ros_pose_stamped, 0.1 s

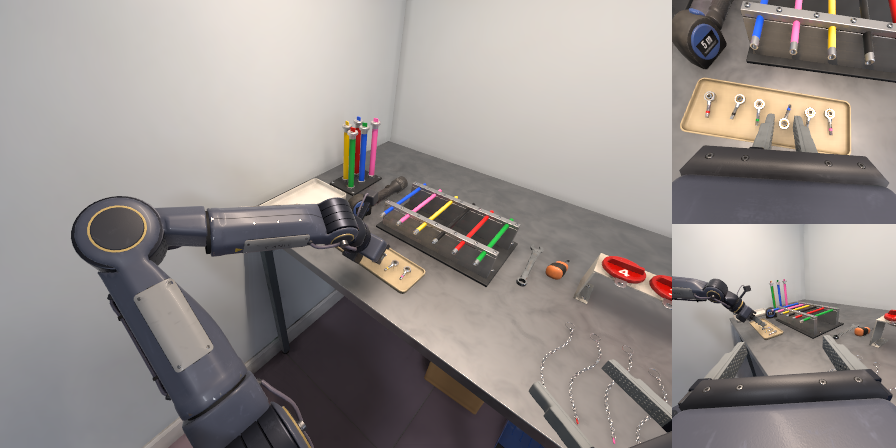R 375 -68 145, 58 81 -7, 81 -58 -3, 110. L 505 327 40, 63 -1 -78, -2 -100 0, 26. Camera 38 56 546, 60 50 -62, 64 -77 0
right_pose: {position: {x: 0.3752, y: -0.0683, z: 0.1447}, orientation: {x: -0.655, y: -0.327, z: -0.601, w: 0.322}}
right_gripper: {position: 0.1100}
left_pose: {position: {x: 0.5047, y: 0.3266, z: 0.0400}, orientation: {x: 0.942, y: -0.011, z: 0.335, w: 0.004}}
left_gripper: {position: 0.0264}

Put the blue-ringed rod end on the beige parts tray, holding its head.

right_pose: {position: {x: 0.3752, y: -0.0684, z: 0.1447}, orientation: {x: -0.655, y: -0.327, z: -0.601, w: 0.321}}
left_pose: {position: {x: 0.4942, y: 0.3266, z: 0.0891}, orientation: {x: 0.942, y: -0.011, z: 0.335, w: 0.003}}
